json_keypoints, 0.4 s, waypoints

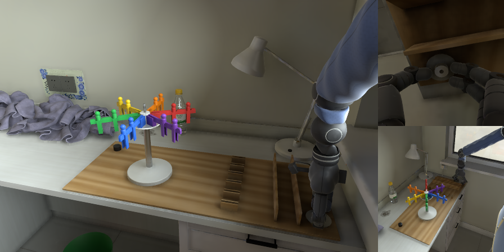R 586 -813 24, 1 -11 -99, 97 -24 4, 32, tips 0 -28 159, 15 26 160, -15 27 160. Base. Camera -56 -615 558, 88 24 -41, 25 -97 -1
{"arm": {"points": [584.2, -800.3, 143.2, 560.6, -806.9, 22.9, 611.0, -819.4, 24.9], "thumb": [0.0, -28.1, 158.6], "index": [15.2, 26.2, 160.0], "middle": [-15.2, 26.6, 160.2]}, "base": [0.0, 0.0, 0.000]}

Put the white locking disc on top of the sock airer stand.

{"arm": {"points": [583.9, -800.1, 136.6, 561.6, -807.0, 16.2, 610.0, -819.0, 18.3], "thumb": [0.0, -26.0, 158.6], "index": [15.2, 24.4, 160.1], "middle": [-15.2, 24.7, 160.2]}}
